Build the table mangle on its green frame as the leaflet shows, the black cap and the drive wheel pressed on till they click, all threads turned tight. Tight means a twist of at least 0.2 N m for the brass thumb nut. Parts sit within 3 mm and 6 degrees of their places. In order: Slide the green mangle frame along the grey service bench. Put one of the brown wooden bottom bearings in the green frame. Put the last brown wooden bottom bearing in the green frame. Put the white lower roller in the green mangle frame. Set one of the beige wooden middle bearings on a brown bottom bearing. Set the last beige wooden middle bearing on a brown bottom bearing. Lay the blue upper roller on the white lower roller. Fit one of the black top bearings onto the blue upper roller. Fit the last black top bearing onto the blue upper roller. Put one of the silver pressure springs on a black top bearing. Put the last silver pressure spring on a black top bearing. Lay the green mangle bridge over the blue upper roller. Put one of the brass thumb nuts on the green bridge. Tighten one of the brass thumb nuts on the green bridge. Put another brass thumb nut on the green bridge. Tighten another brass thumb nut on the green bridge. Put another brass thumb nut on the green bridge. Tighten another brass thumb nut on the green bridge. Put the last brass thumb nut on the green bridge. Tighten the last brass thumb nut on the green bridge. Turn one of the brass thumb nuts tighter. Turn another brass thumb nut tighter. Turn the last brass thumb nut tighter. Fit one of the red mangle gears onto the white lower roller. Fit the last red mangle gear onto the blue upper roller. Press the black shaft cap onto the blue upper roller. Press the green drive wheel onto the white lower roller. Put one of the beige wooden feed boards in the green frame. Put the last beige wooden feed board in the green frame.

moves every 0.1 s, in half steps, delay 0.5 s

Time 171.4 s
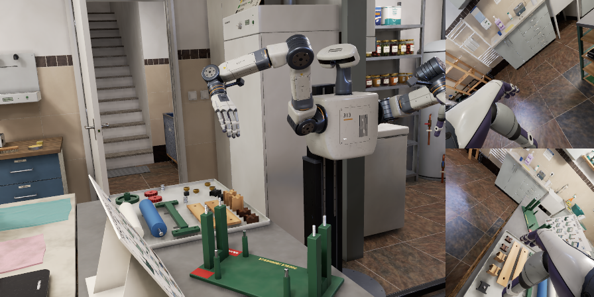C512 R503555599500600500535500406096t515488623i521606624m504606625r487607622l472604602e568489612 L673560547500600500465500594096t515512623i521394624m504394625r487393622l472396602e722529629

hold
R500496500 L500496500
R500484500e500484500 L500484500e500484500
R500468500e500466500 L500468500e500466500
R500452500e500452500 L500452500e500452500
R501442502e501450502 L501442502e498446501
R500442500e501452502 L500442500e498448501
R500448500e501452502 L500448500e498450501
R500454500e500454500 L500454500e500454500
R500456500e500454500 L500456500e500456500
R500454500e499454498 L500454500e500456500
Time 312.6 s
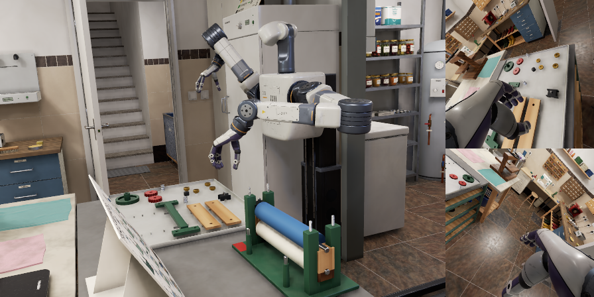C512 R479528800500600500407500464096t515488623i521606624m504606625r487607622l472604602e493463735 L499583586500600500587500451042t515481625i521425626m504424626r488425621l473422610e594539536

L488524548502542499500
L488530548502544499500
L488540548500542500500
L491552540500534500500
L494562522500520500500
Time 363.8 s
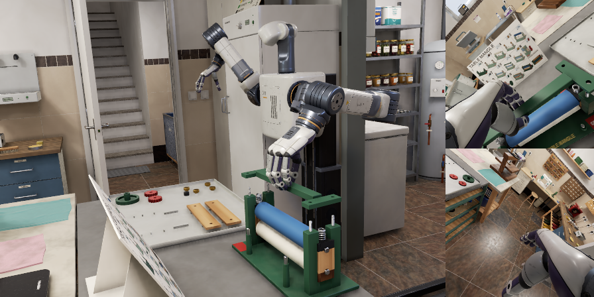C512 R479528800500600500407500464096t515488623i521606624m504606625r487607622l472604602e493462735 L534569478500600500593500536018t516471624i521437625m504437626r488438622l472441609e614533541

hold
hold
L499490503t498477492
hold
hold
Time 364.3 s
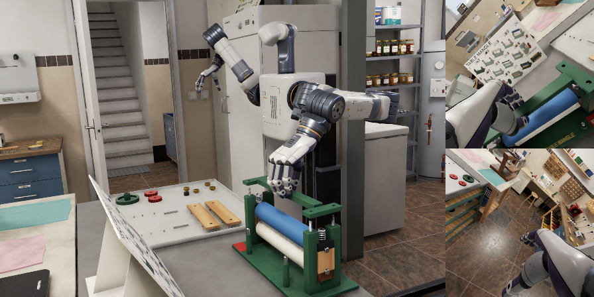C512 R479528800500600500407500464096t515488623i521606624m504606625r487607622l472604602e493463735 L534573478500600500593500536018t516471624i521437625m504437626r488438622l472441609e615534541

hold
L499494503
L498498501
L499500498503498501500
L501504497
L500506500
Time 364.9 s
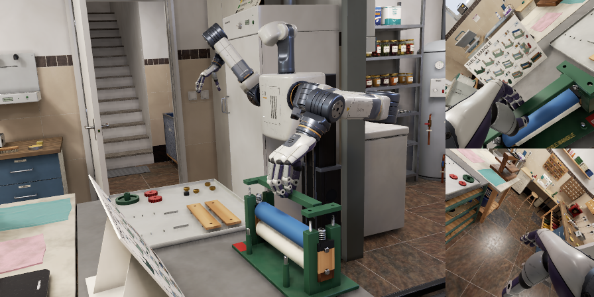C512 R479528800500600500407500464096t515488623i521606624m504606625r487607622l472604602e493463735 L534572478500600500593500536019t515471624i521437625m504437626r488438622l472441609e615534541

L499506503
L499506503
L501504502
L501506502
L501506502
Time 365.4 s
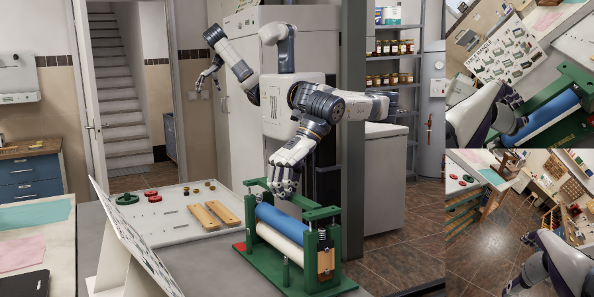C512 R479528800500600500407500464096t515488623i521606624m504606625r487607622l472604602e493463735 L533574477500600501593500537019t515471624i521437625m504437626r488438622l472441609e614533541

L502506503
L502506503
L499506503
L499506503
L499506503
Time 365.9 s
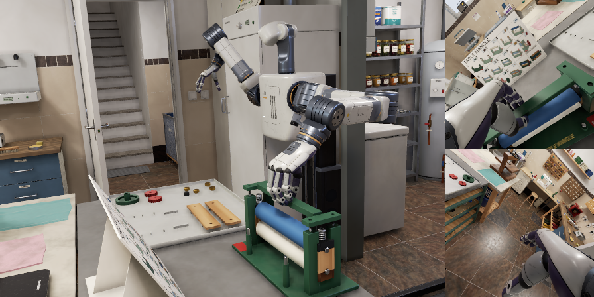C512 R479528800500600500407500464096t515488623i521606624m504606625r487607622l472604602e493463735 L533577477500600501593500537019t515471624i521437625m504437626r488438622l472441609e614534541

L501504502
hold
hold
hold
L501502502t499478493i499511496m500509496r500502499
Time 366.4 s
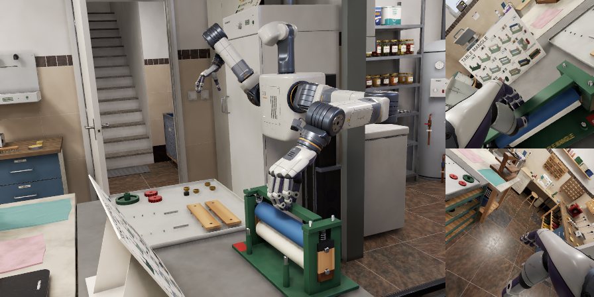C512 R479528800500600500407500464096t515488623i521606624m504606625r487607622l472604602e493463735 L533580477500600501593500537019t515471624i521437625m504437626r488438622l472441609e614534541

Lt499490497i500505498m500504498r500501500
Lt500501500i500499500m500499500r500499500
Lt500503500i500497500m500497500r500497500l500497500
Lt500504500i500496500m500496500r500495500l500495500
Lt500507500i500492500m500491500r500491500l501490500
Lt500505500i500494500m500493500r500493500l500490500
L500500500t500502500m500496500r500496500l500491500
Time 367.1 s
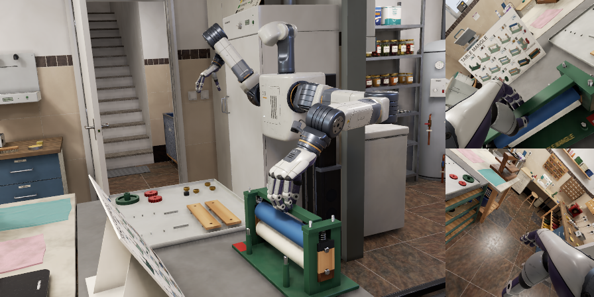C512 R479528800500600500407500464096t515488623i521606624m504606625r487607622l472604602e493462735 L533581477500600501593500537019t515471624i521437625m504438625r488438621l472441609e615534541

hold
L500488500
L500470500
L500460500
L500462500
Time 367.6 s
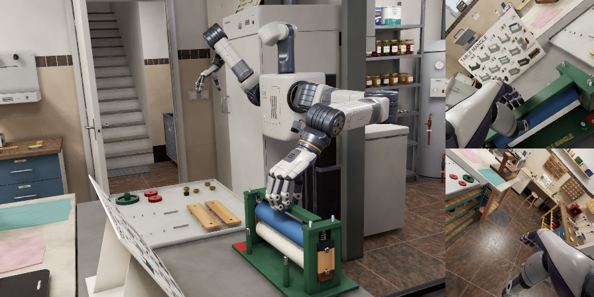C512 R479528800500600500407500464096t515488623i521606624m504606625r487607622l472604602e493463735 L533581477500600501593500537034t515478624i521429625m504429626r488429622l473432609e615534541

L500474500
hold
hold
hold
hold
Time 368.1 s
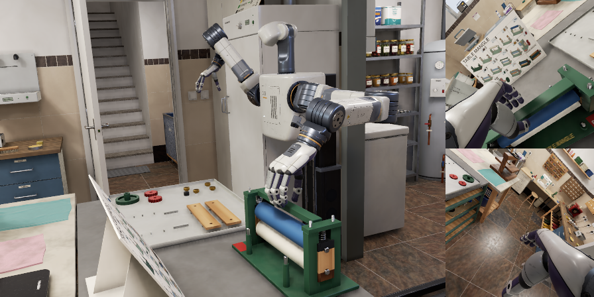C512 R479528800500600500407500464096t515488623i521606624m504606625r487607622l472604602e493463735 L533577477500600501593500537034t515478624i521428625m504428626r488428622l472427609e614534541

hold
L500502500
L499502498
hold
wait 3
Lt500505501i500493502m500497500r500502499
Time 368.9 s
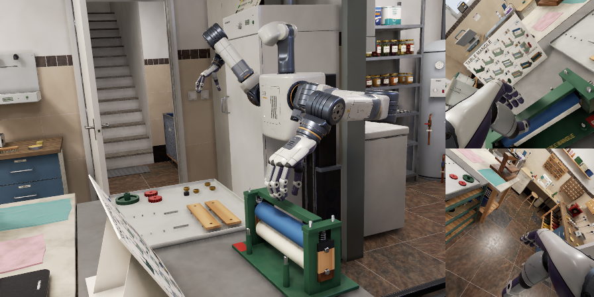C512 R479528800500600500407500464096t515488623i521606624m504606625r487607622l472604602e493463735 L533574477500600501593500537034t515478624i521428625m504428626r488428622l472427609e614533541

Lt500516502i501482503m501487502r501516491l502509498
Lt500527500i502472500m502475501r502529473l506527485
Lt500529498i502474497m502471500r502528454l507534467
Lm502478498r502514458l504523455
Li501493498r501504476
Ll500500483
Lr500500498
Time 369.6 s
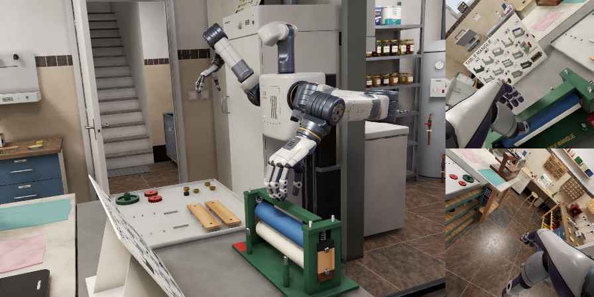C512 R479528800500600500407500464096t515488623i521606624m504606625r487607622l472604602e493463735 L533574477500600501593500537046t515483625i522421628m504424626r488433619l473428609e614533541

L497498511500504500500t500488501i500508501m500508500r500499496l500500498
L485494543500510500500t500484501i500512501m500512500
L476490578500518500500t500485501i500513501m500512500
Re500498500 L467488604500524500500t500488500i500511500m500512500e526518513
L464486613500528500500t500487500i500511500m500512500e519516510
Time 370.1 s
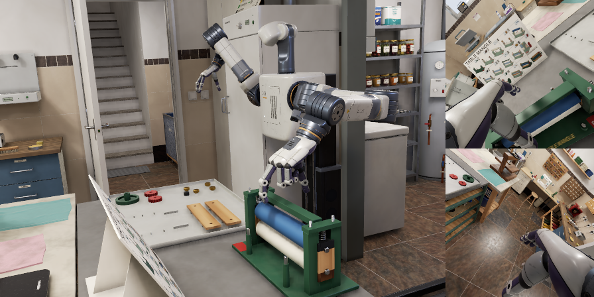C512 R479528800500600500407500464096t515488623i521606624m504606625r487607622l472604602e493463735 L533574477500600501593500537096t515512623i524395624m507394625r490461570l479461562e614533541

L461488617500528500500t500487500i500510500m500512500e514516508
L463492616500528500500t500489500i500510500m500512500
L463496616500528500500t500497500i500510500m500511500
L461496617503528501500t500498500i500505500m500505500
L463498616503528501500t500501500m500501500
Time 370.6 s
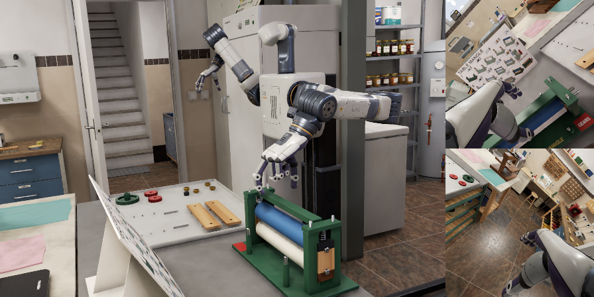C512 R479528800500600500407500464096t515488623i521606624m504606625r487607622l472604602e493462735 L530573490500600501596500527071t515495625i524409626m507408625r490460567l479461560e618535542

L461500617503528501500t500492499i500504499m500503499r500500498l500499499
L461502617500528500500t500499500i500503500m500501500r500500499l500499500
L461506617500528500500t500490499i499507499m500506499r500500498l500500499
L463508616500528500500t500502500i500499500m500500501r500500501l500500501
L461512617502528499500
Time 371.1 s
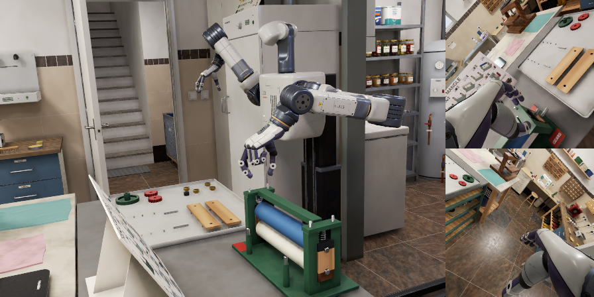C512 R479528800500600500407500464096t515488623i521606624m504606625r487607622l472604602e493462735 L521571517500600500600500504042t515482625i524425626m507425625r490460567l479461560e620537544

L463512616502528499500m500498500
L463516616503528501500i500499500
L462516614501526502500
L463520616501526502500e428470484
L463522616500526500500e417464483
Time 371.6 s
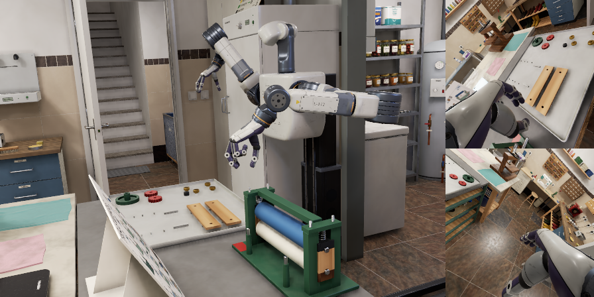C512 R479528800500600500407500464096t515488623i521606624m504606625r487607622l472604602e493462735 L512571546500600500598500481031t515475624i523430625m506429625r490460565l478461559e616534542

L464524613500528500500e407464487
L464526613500528500500e398466492
L462528614501528502500e391466498
L463530611501526502500e385476504
L464532613501526502500e376480513
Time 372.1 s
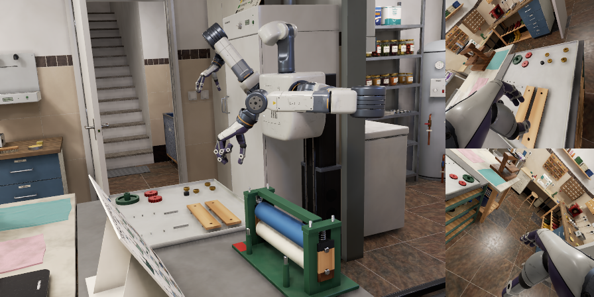C512 R479528800500600500407500464096t515488623i521606624m504606625r487607622l472604602e493462735 L503575574500600500591500460038t515480624i524427625m507427625r490460566l478461560e602528537

L465534612502526499500e374488522
L464538610500526500500e371492533
L463538609501526502500e374504542
L465542608501526502500e378510549
L466550602501524502500e387520553
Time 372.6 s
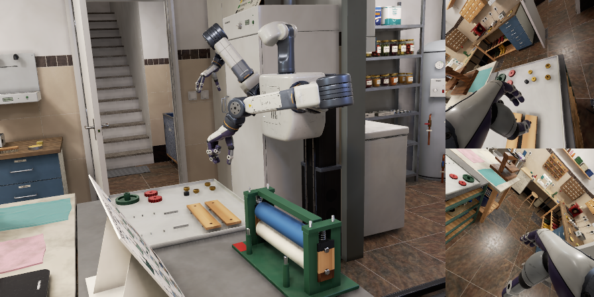C512 R479528800500600500407500464096t515488623i521606624m504606625r487607622l472604602e493462735 L494581601500600499580500440038t515480624i524427625m507427625r490460566l478461560e576520536

L473558585501520502500
L483566551501512502500
L493560520
L501538502
L501514497
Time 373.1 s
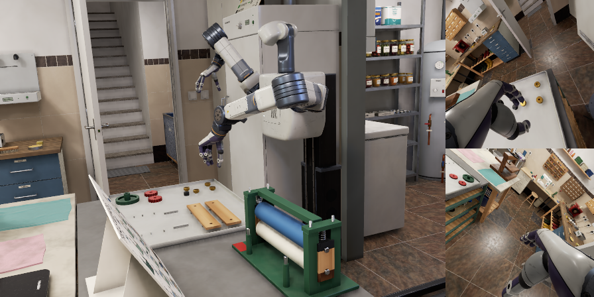C512 R479528800500600500407500464096t515488623i521606624m504606625r487607622l472604602e493462735 L486591627500600500565499424038t515480624i524427625m507427625r490460566l478461560e546519544

hold
hold
L501522502
L503542501
L503554501501500497500
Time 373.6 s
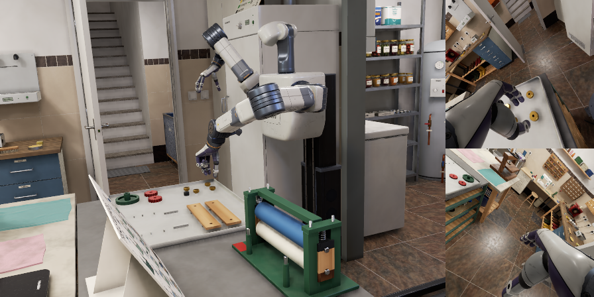C512 R479528800500600500407500464096t515488623i521606624m504606625r487607622l472604602e493462735 L482604639500600500557500418038t515480624i524427625m507427625r490460566l478461560e532526552

L501548502
L501544502e491522508
L501538502
L500524500
hold
